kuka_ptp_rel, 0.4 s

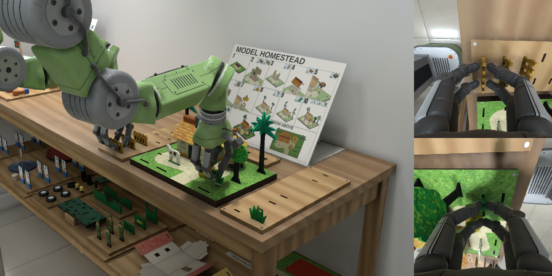R joints -9 -20 40 72 39 -97 -144, 455 -102 43, 16 18 -97, -99 -1 -16, 0, tips 19 -6 146, 18 8 146, -18 5 145, -18 -4 145. L joints 10 -20 31 81 147 106 -44, 413 255 27, 7 0 -100, 100 0 7, 12, tips 18 14 147, 18 -14 147, -18 -14 147, -18 14 147. Torso joints 844. Base. Camera -289 -874 535, 64 68 -35, 73 -69 0

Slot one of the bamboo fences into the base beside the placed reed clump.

R: PTP_REL {A1 0.10, A2 1.04, A3 -1.00, A4 -1.07, A5 -0.52, A6 1.31, A7 -0.83}
L: PTP_REL {A1 -0.01, A2 0.08, A3 -0.02, A4 -0.09, A5 0.00, A6 0.00, A7 0.01}
L: GRIP(12.1)
